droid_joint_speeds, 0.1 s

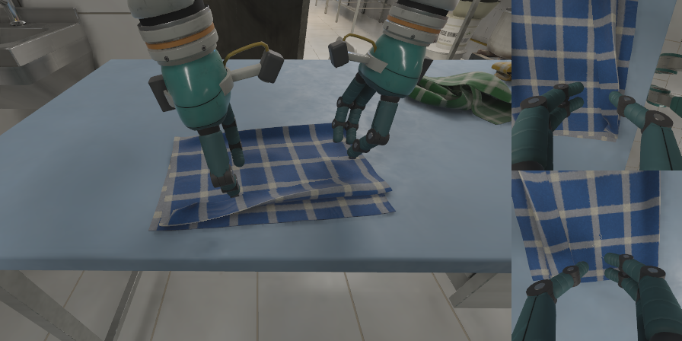R joints 68 45 -63 81 82 -77 42, 517 -147 839, 1 20 -98, 100 7 2, 20, tips 0 -19 145, 12 18 146, -12 18 146. L joints 72 39 -70 99 74 -75 80, 435 31 847, 5 -19 -98, -99 -13 -2, 34, tips 0 25 145, 12 -25 146, -12 -25 146. Torso joints 487. Base. Head 0 40. Camera 193 0 1054, 76 0 -64, 0 -100 0

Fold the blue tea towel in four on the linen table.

[-0.12, 0.19, 0.01, 0.39, -0.05, 0.03, -0.05, 0.76, 0.000, 0.000, 0.000, 0.000, 0.000, 0.000, 0.000, 0.000, 0.000, 0.01, -0.21, -0.02, -0.41, -0.01, 0.07, -0.21, 0.80, 0.000, 0.107, 0.036, 0.000, -0.078, 0.018, 0.000, -0.078, 0.018, 0.000, 0.000, 0.000, 0.00, 0.00, 0.00]
